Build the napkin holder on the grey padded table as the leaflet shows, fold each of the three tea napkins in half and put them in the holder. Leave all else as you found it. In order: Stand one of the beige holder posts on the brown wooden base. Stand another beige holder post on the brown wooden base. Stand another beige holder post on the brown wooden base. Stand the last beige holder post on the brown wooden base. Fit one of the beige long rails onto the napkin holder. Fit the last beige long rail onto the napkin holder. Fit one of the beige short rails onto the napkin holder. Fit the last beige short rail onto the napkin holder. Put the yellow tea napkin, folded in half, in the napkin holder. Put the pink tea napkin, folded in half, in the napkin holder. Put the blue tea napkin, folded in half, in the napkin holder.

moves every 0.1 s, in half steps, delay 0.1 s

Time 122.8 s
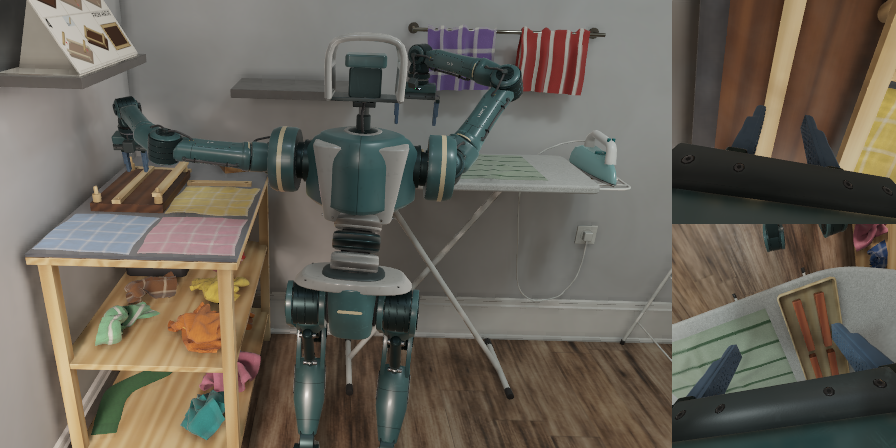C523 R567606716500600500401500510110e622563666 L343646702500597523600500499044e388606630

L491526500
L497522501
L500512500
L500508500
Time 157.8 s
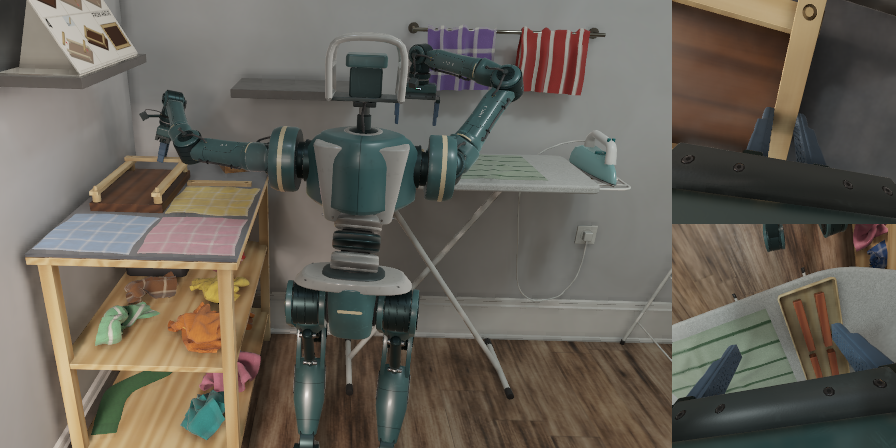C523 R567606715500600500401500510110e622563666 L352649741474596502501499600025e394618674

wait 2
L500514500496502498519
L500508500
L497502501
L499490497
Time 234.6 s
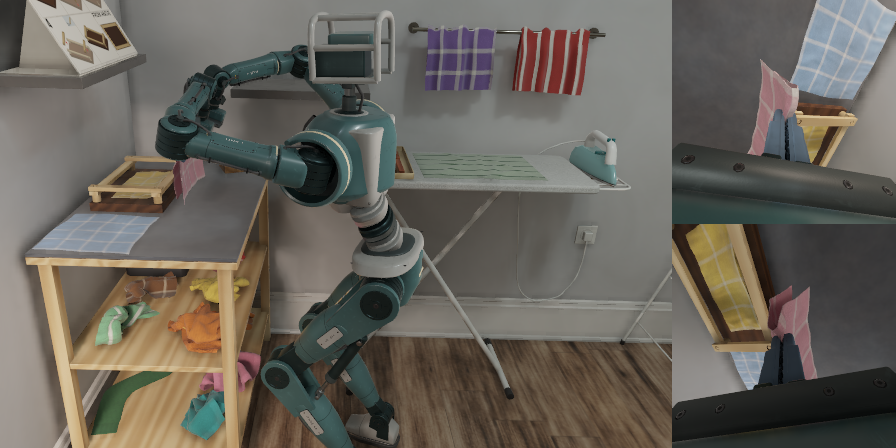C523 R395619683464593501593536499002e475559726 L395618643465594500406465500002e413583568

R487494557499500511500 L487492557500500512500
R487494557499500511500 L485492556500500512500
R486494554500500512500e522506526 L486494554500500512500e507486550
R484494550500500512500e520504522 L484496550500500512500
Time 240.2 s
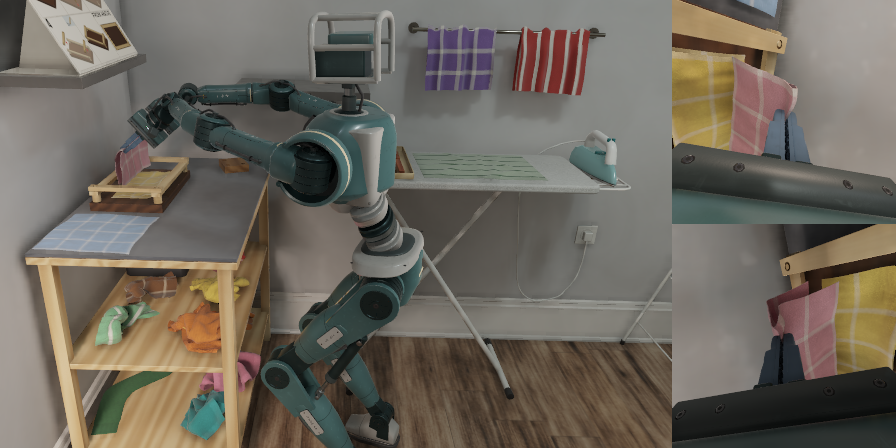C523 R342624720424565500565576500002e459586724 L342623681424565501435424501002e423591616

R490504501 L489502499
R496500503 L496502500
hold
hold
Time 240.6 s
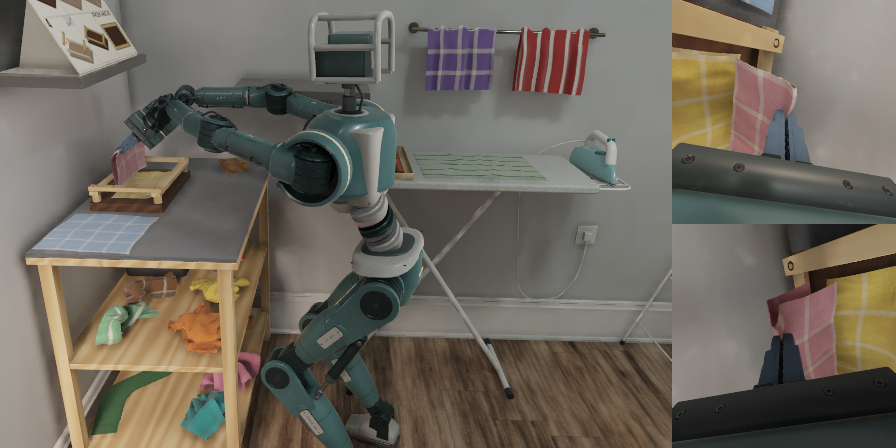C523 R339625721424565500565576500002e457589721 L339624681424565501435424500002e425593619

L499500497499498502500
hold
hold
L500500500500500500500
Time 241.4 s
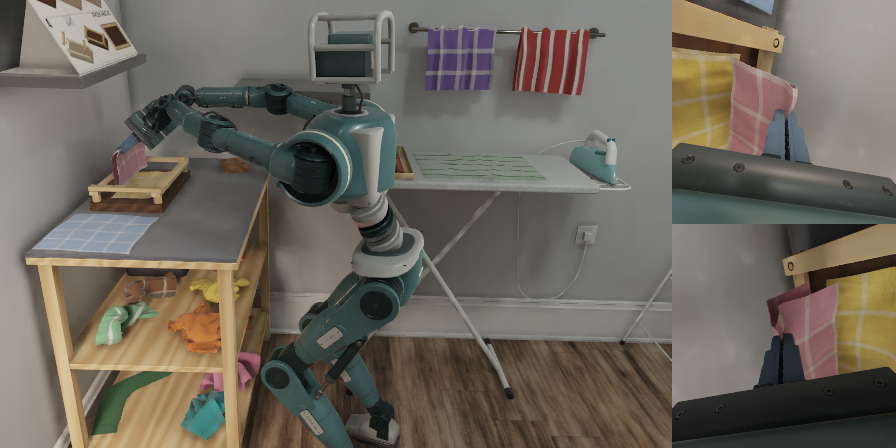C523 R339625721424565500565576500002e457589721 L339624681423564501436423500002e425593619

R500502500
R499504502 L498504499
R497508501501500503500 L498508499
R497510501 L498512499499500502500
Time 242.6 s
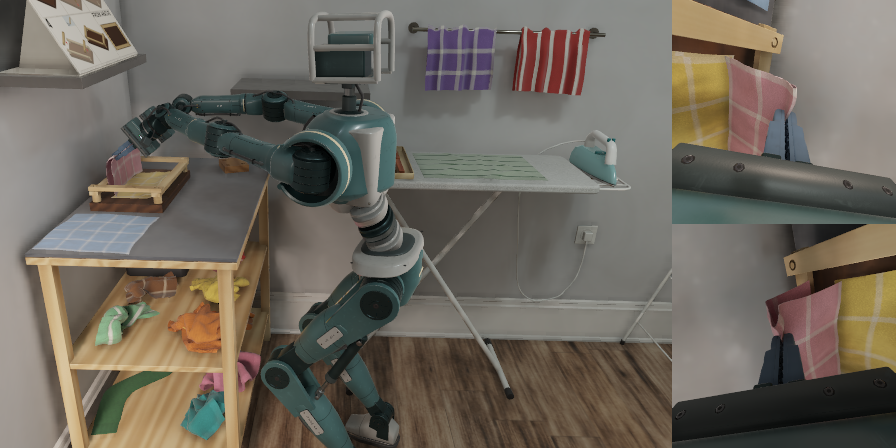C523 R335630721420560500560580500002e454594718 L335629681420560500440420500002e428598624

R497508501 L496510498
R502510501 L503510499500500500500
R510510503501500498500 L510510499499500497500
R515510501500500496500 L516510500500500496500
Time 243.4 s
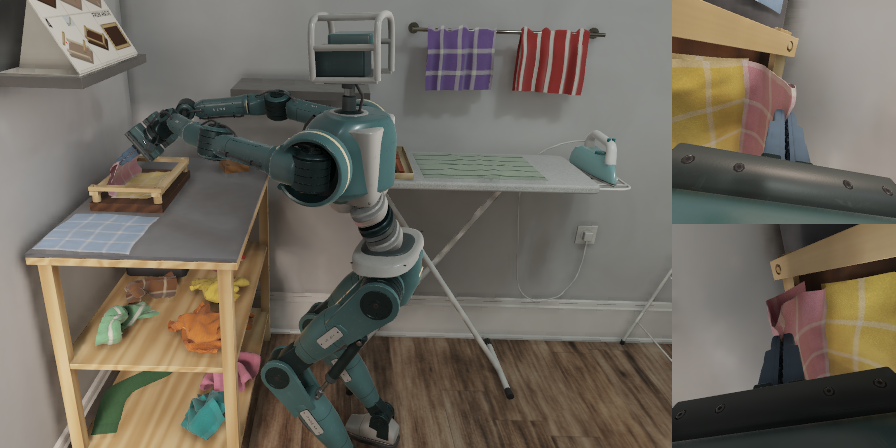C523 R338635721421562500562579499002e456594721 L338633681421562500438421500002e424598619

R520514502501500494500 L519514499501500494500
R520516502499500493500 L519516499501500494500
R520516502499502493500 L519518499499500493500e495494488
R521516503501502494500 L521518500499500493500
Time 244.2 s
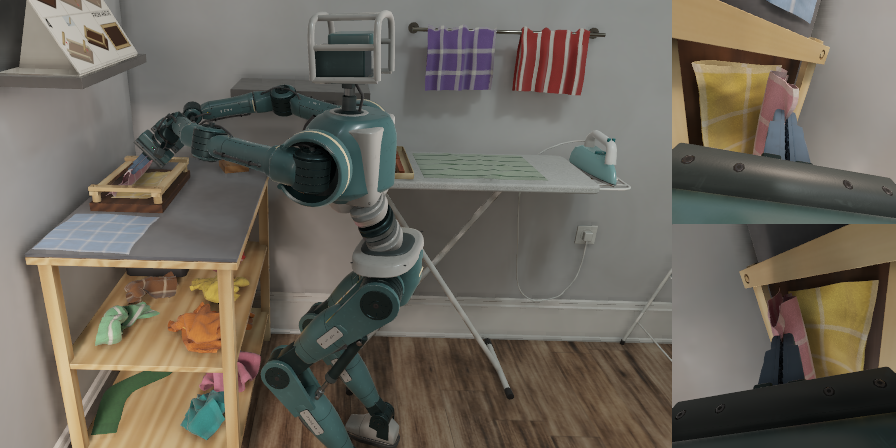C523 R346641721427568501568573500002e460591727 L346640681428569500431428500002e421598614

R520514502501500494500 L519516499499500493500
R520516502501500494500 L521516500501500494500
R520518502500500496500 L521516500501500494500
R520516502500502496500 L521516500498500495500
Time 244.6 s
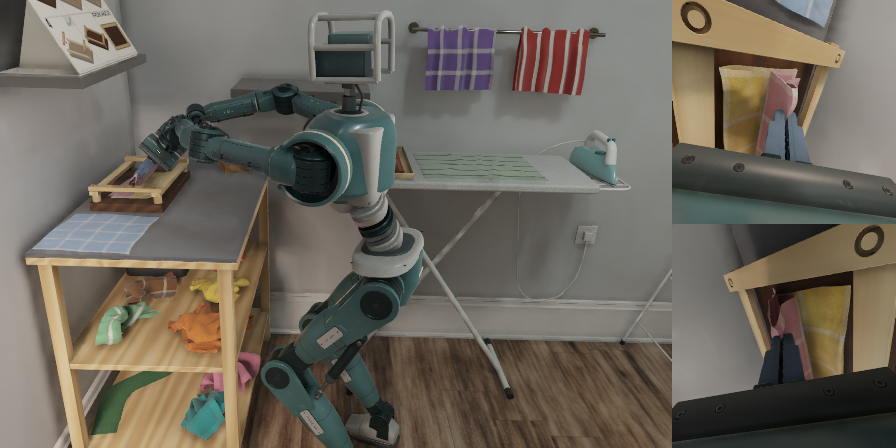C523 R351645720430572500572570500002e462590730 L350643681431572500428431501002e420598612

R520516502501502494500 L521516500498500495500
R520516502499500493500 L519516499501500494500
R518514501498500495500 L517514498501500494500
R516512500500500496500 L516512500
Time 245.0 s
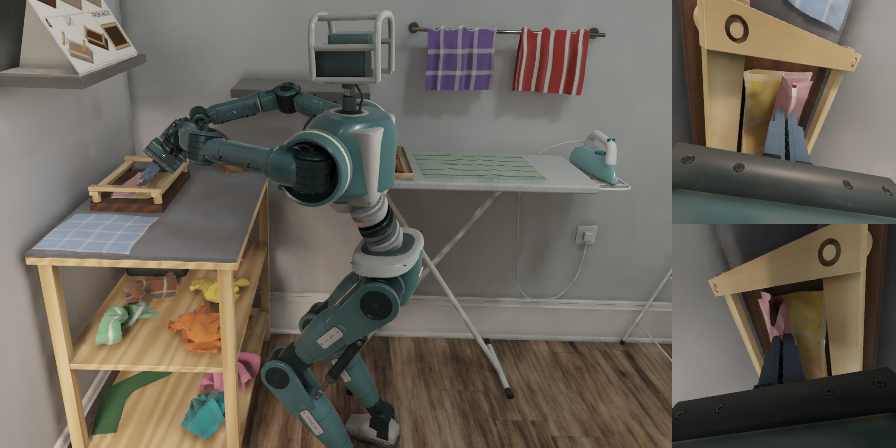C523 R355648720434575500575566499002e464589732 L355647681434575501425434501002e419599611

R512508502502500496500 L512508500499498497500
L505506498
R502502501
hold
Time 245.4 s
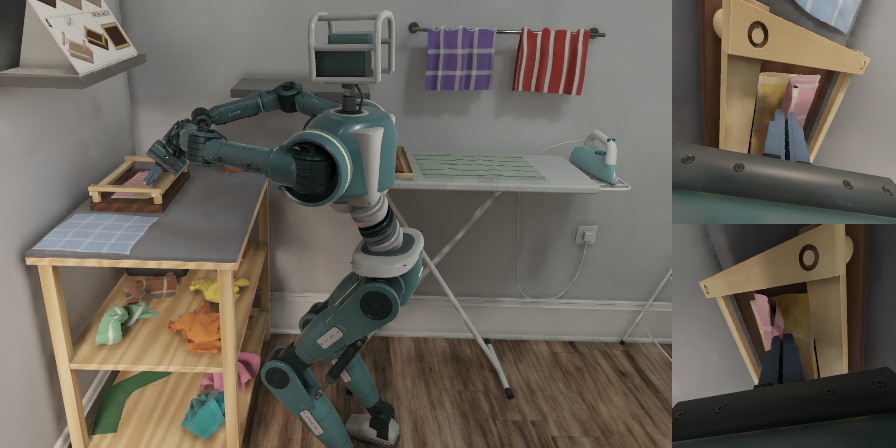C523 R358650720435576500576565500002e465589733 L357648681436576500424436500002e419600610

L500500500
hold
R501500503500500500520 L500500500498500499520
hold
L502500501
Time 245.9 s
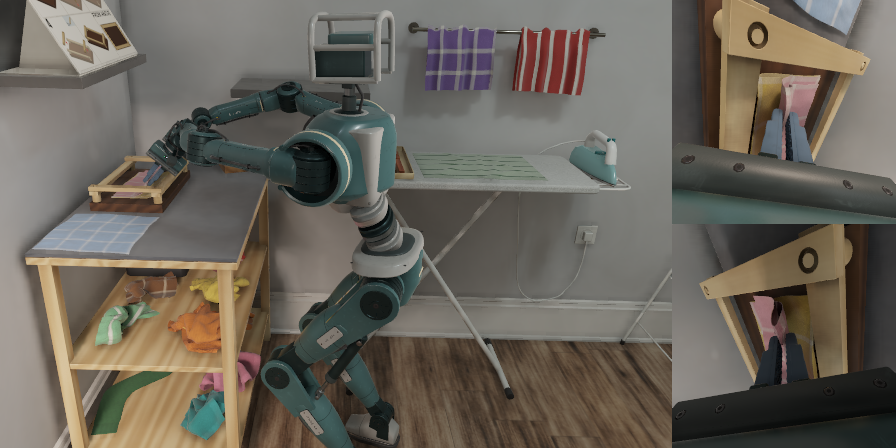C523 R358650721435576501576565500012e465589733 L357649680436577500423436501011e419600610

hold
R499500497
hold
hold
hold
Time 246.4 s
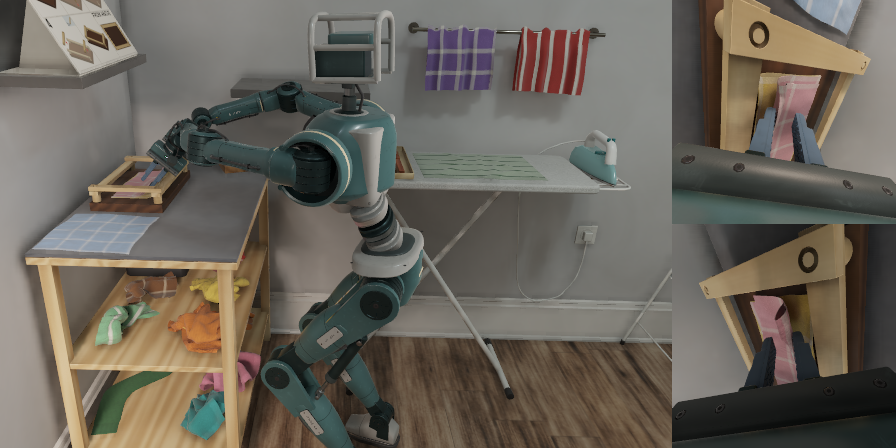C523 R358650721435576501576565500022e465589733 L357649681436577500423436501022e419600610

hold
R503498499 L502498501
R504496500 L504494500
R506492501 L507490499
R510488499 L510488499
R514484499e511478506 L513484501
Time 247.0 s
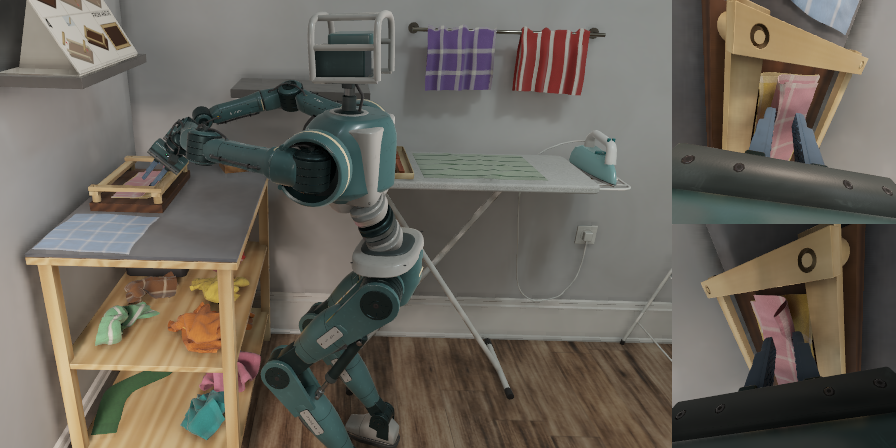C523 R359649721435576500576565500022e466588734 L359647680436577500423436501022e419599610

R518480501 L516480500
R521476500 L521476500
R522474501 L522474501
R524470502 L524470502e500476491
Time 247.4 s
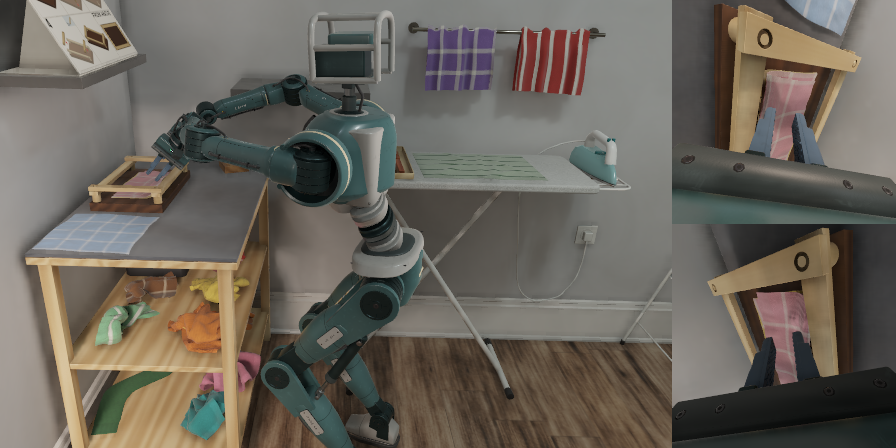C523 R363644720435576500576565500022e469584736 L363643680436577500423436501022e418597608

R525470500 L524470502e501474489
R525472500 L523472499
R522476498 L521476500501500498500
R512486500 L513486501
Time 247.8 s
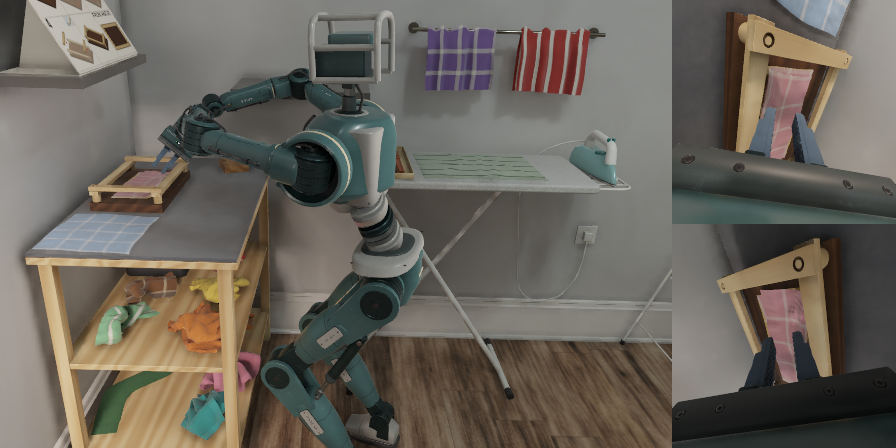C523 R368638720435576501576565500022e474579739 L368636680436577500423436501022e418592607

L504494500
hold
hold
R505500496499500497504 L501500494500500500505
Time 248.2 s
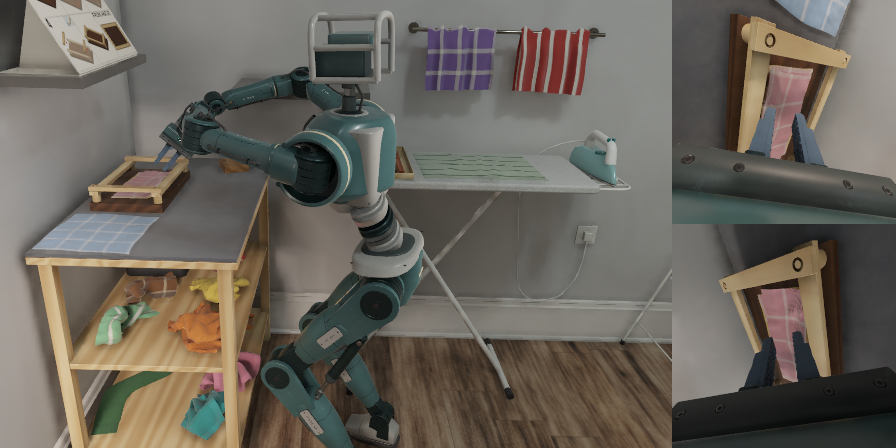C523 R369637720435576500576565499022e476578740 L369635680436577500423436501022e418591606

R509500489500500496509 L502500488499500497509
R515498476500500491500 L505500478499500493500
R523498467500500488504 L509500466501500489504
R529498459501500487500 L511500456501500485500
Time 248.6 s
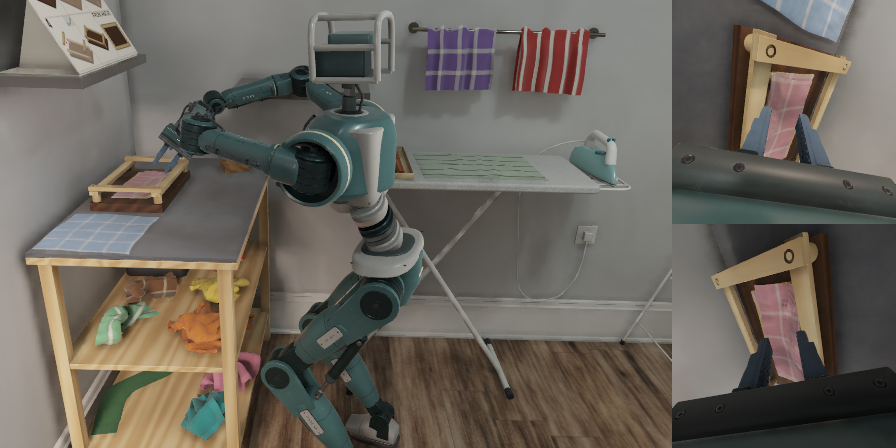C523 R371637717439579500579561499035e475577739 L370635677439579500421439501035e417590604

R534498455500500484505 L511500451500500484505
R537500454501500482500 L512500449500500484500
R536498451501500482504 L512500449501500482504
R535500449499500481500 L510502448501500482500
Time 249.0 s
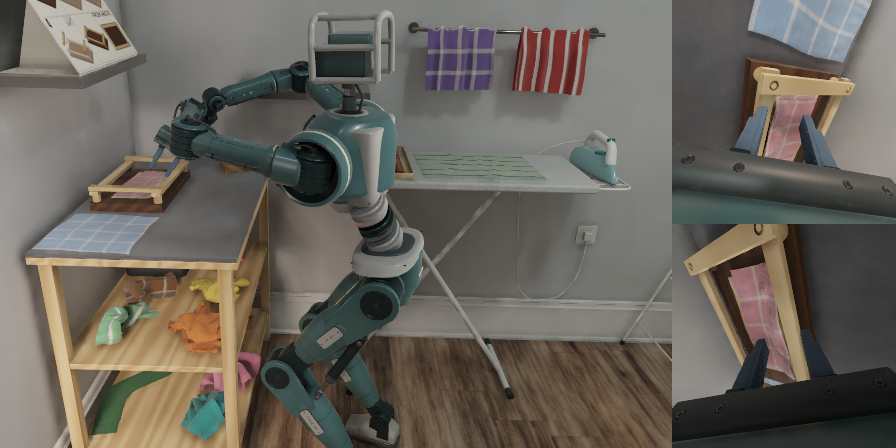C523 R379636707449586501586551499044e475573736 L372635666449586500414449501044e414590593

R531502451499500481504 L506504448501500482505e493498455
R530504450501500482500 L500510445501500482500e494500453
R528506449501500482503 L492514443501500482500
R525510446499500481500 L487520440499500481500
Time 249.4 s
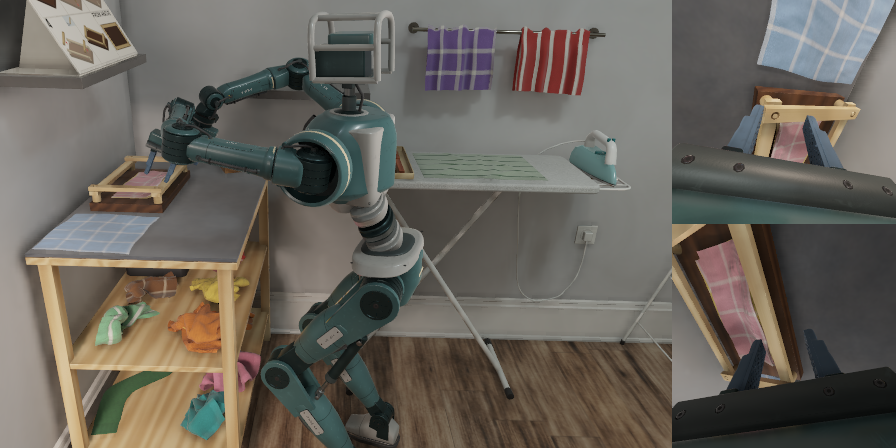C523 R385637696461592501592539499051e472570732 L373636655460592501408460501049e412590582

R523512446499500481500 L484522438499500481500
R523512446500498479500 L483524440499500481500
R524512447500500479500 L481524439499500481500
R523512446501500482500 L482524438501500482500
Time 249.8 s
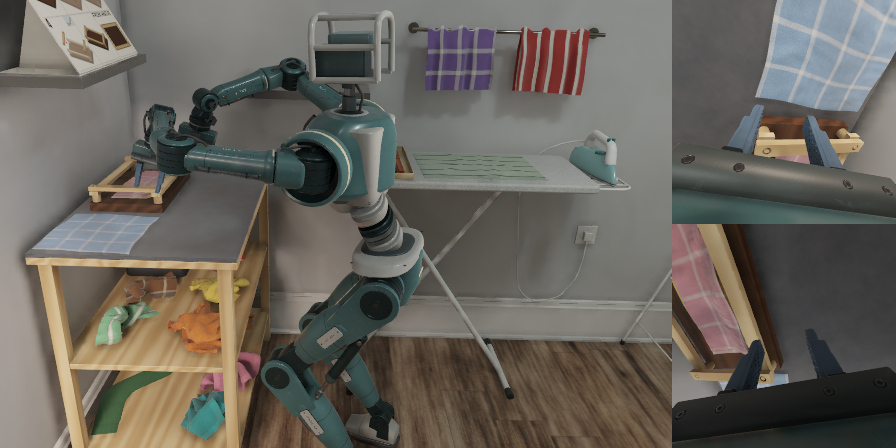C523 R391639684475597500597525499051e467569725 L369641642474597500403474501049e411594573

R523512446501500482500 L484524438501500482500
R523512451500500484500 L483524443500500484500
R520512456500500484500 L484524450500500484500e502508480
R516512463499500486500 L486524458499500486500e503504486
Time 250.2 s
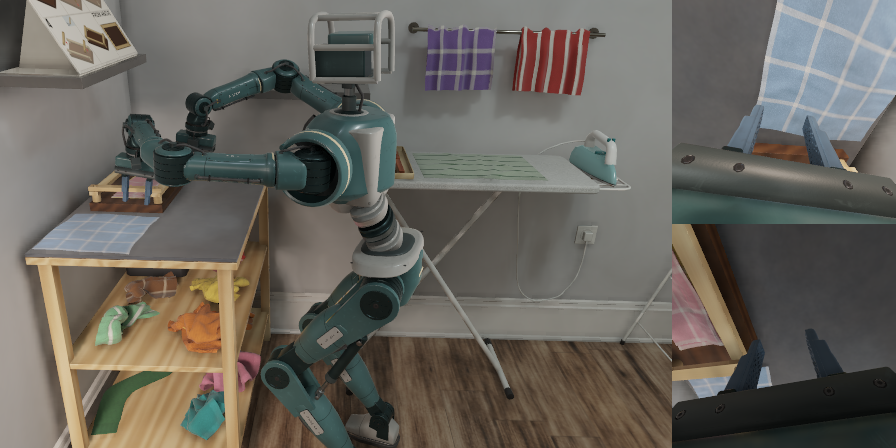C523 R395642673488599500599512499051e462570718 L365646629487599500401487501049e411598565

R512510470499500490500e488504475 L487524465499500490500
R508512477499500493500 L489524474499498493500
R506508481501500494500 L492524477501498494500
R507514483501500494500 L491528479500500496500
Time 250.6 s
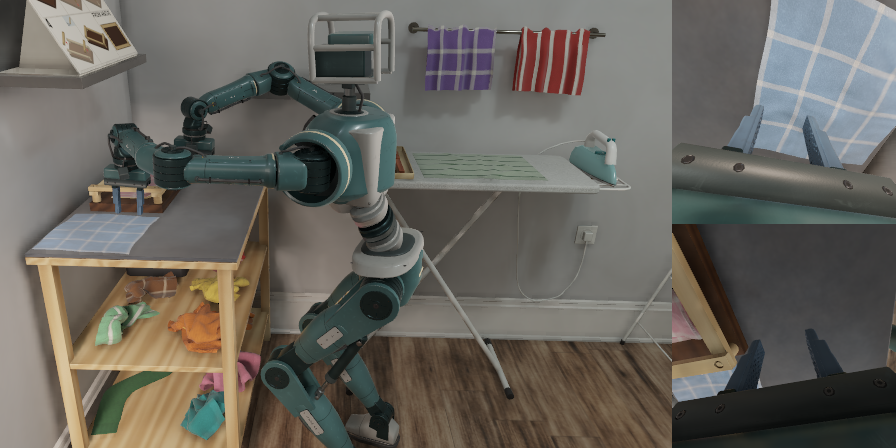C523 R397643668494600500600506499051e459571712 L362651622494600500400494501049e412599563

R504512484498500495500 L490526481500500496500
R504510484498500495500 L492522482498500495500
R504508489500500496500 L493520484500500496500
R502506492 L497516489
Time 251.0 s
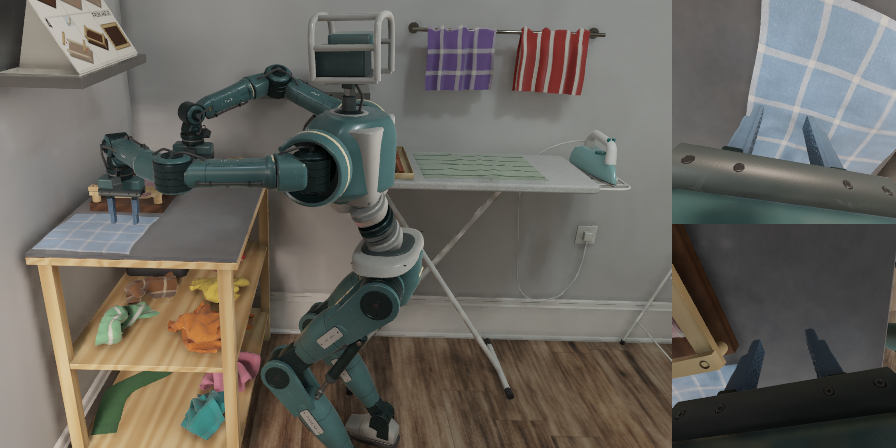C523 R399646664499600500600501499051e457573710 L360657618499600500400499501049e412602562

R503504495 L497508494499500497500
R502502496
L500500500500500500500
hold
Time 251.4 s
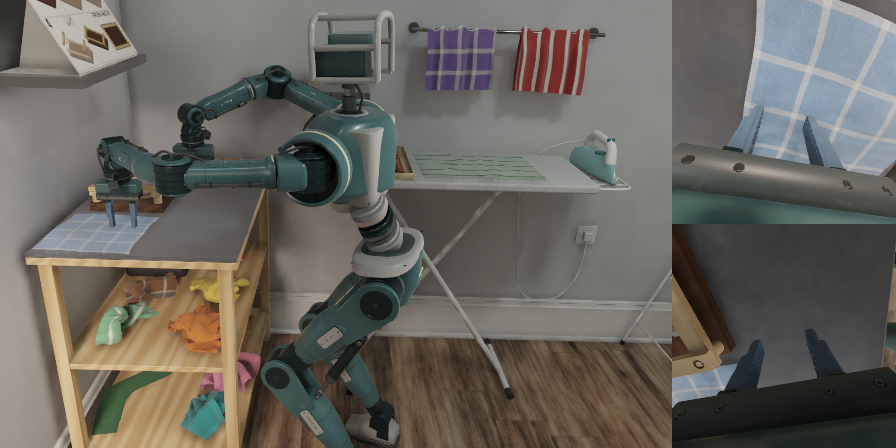C523 R399647663500600500600500499051e456573709 L360658617500600500400500501049e412603562

hold
L500502500
L500506500
L500510500
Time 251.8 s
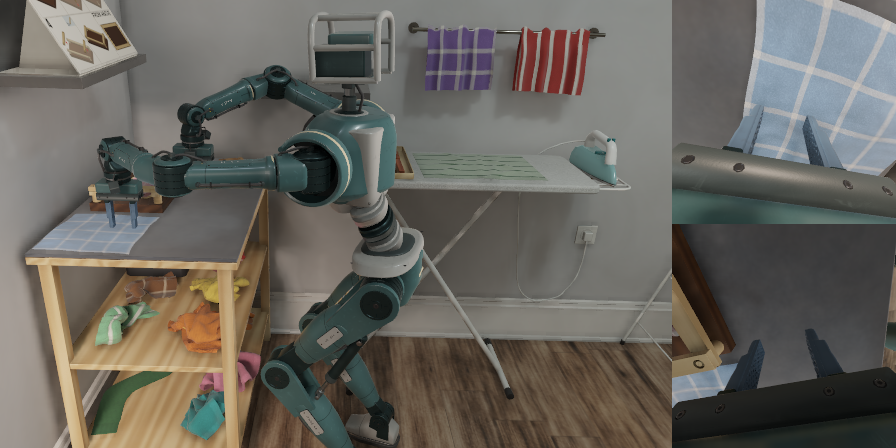C523 R399647663500600500600500499051e456573709 L360659617500600500400500501049e412603562

L500512500
L500514500
L500516500
L500514500
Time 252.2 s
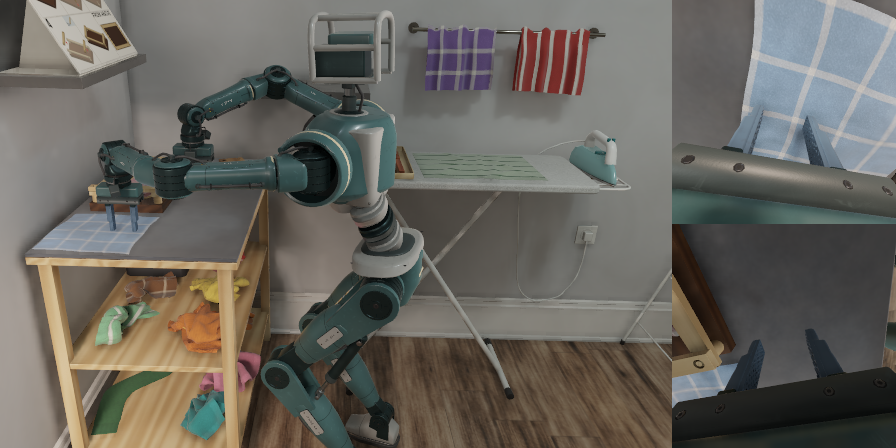C523 R399647663500600500600500499051e456573709 L360661617500600500400500501049e412604562

L500512500
L500512500
L500512500
L500510500
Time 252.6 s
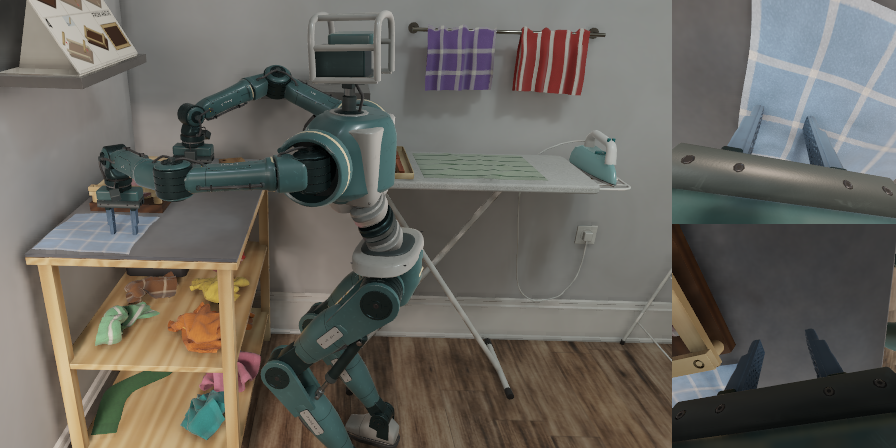C523 R399647663500600500600500499051e456573709 L360664617500600500400500501049e412606562

hold
hold
L500508500
L500506500
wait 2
L502504501
L504504500
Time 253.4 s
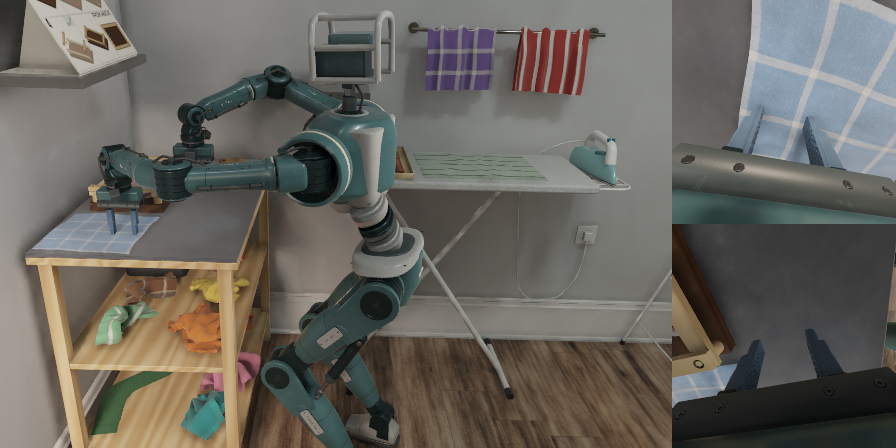C523 R399647663500600500600500499051e456573709 L360664617500600500400500501049e412606562

L509506500500500500503
L516506500500500500503
L522504501
L525506500
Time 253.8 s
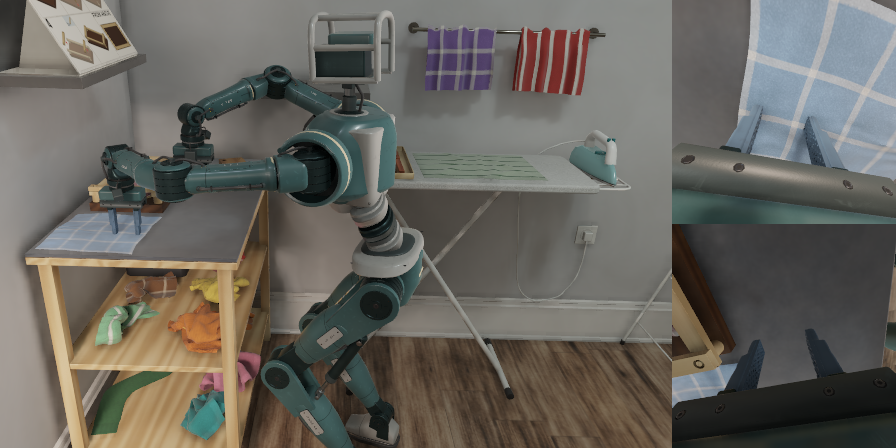C523 R399647663500600500600500499051e456573709 L362664617500600500400500501051e412606561

L528506499
L532506499
L534506500
L532506499
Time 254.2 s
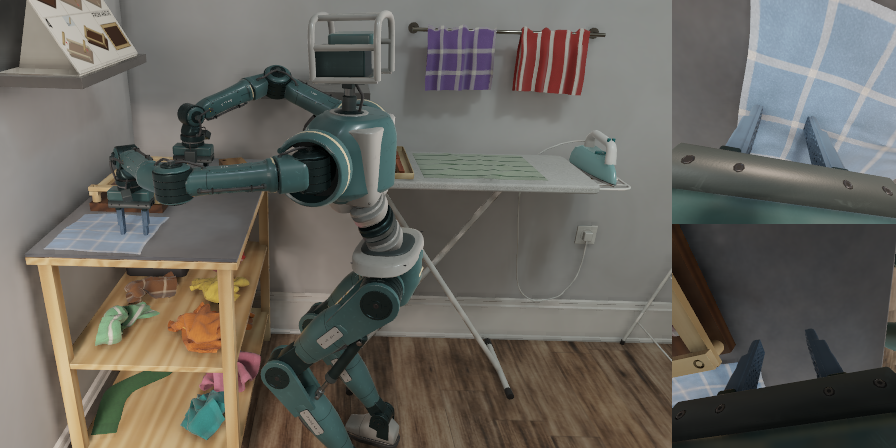C523 R399647663500600500600500499051e456573709 L368664617500600500400500501051e413606557

L532506499
L532506499
L532506499
L534506500
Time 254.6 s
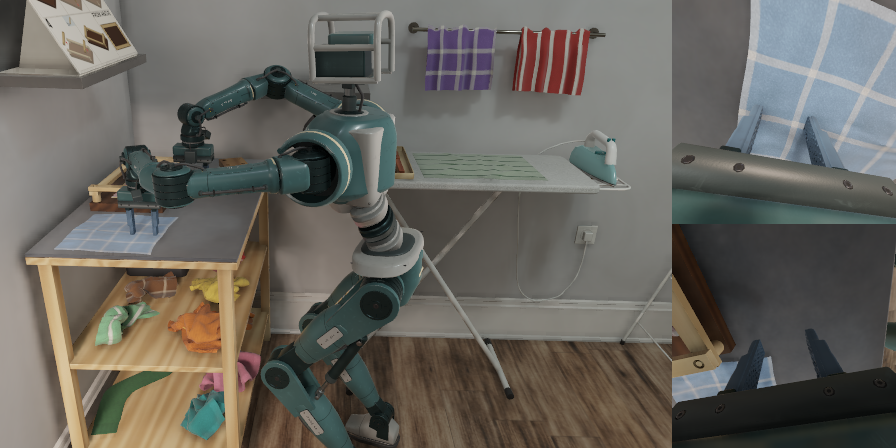C523 R399647663500600500600500499051e456573709 L374664617500600500400500501051e414606553

L534506500
L532506499
L532504499
L532504499
